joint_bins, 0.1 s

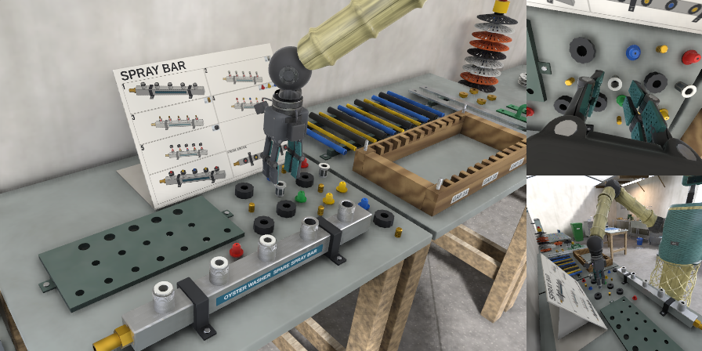R joints 129 23 24 94 -46 -50 53, 802 -233 70, -1 0 -100, -36 -93 0, 44. Torso joints 634. Base. Camera 273 530 613, 52 -68 -52, -77 -63 6

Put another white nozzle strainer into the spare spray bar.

126 128 127 128 128 130 128 101 128 128 128 128
